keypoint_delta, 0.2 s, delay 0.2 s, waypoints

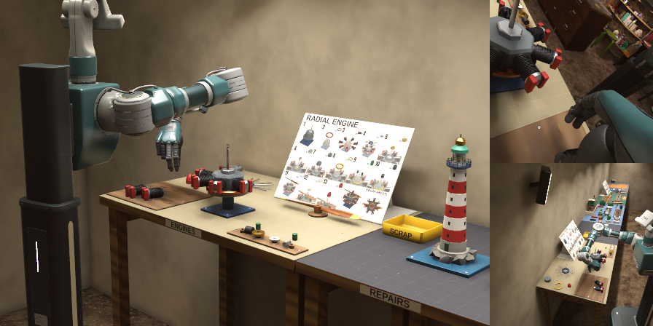R -219 518 2270, 5 100 -1, -11 -1 -99, 43, tips 15 18 124, 24 76 125, 6 76 125, -10 40 66, -21 39 59. Base. Camera 1433, 0 22 98, 100 0 0

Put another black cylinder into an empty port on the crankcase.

R441513492464500494520500510t501500500i499500499m500499500r500500500l500500500 B499500499
